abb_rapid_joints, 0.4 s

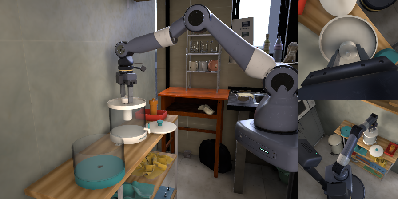R joints 37 58 46 0 76 -59, 549 -368 188, 0 0 -100, -38 93 0, 52. Torso joints 544. Camera 700 649 424, -24 -94 -23, -97 25 -2
MoveAbsJ [37.2,57.6,46.0,0.3,76.4,-59.3], vmax, fine, tool0;
g_MoveTo 52.3;
Set_torso [543.8];

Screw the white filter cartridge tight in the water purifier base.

MoveAbsJ [37.1,57.7,45.9,0.1,76.2,-7.3], vmax, fine, tool0;
g_MoveTo 42.6;
